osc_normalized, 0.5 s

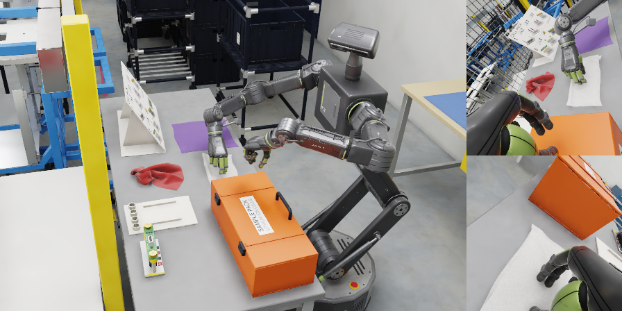R 535 -35 17, 1 4 -100, 1 100 4, 34, tips 15 23 124, 24 71 126, 6 71 125, -9 40 66, -22 39 60. L 481 263 239, 5 -7 -100, -58 81 -9, 21, tips 15 -29 125, 23 -65 126, 6 -65 125, -10 -40 66, -22 -39 59. Base. Camera 965 1687 1257, -22 -80 -55, -97 25 3

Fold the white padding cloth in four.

[0.000, 0.001, 0.004, 0.000, 0.000, 0.000, 0.50, 0.003, 0.057, -0.010, -0.001, -0.027, -0.007, 0.000, -0.029, -0.007, -0.001, 0.002, 0.003, 0.000, 0.000, 0.000, 0.002, 0.000, -0.001, 0.000, 0.000, 0.000, 0.55, 0.000, 0.000, 0.000, 0.000, 0.000, 0.000, 0.000, 0.000, 0.000, 0.000, 0.000, 0.000, 0.000, 0.000, 0.000, 0.000, 0.000, 0.000]
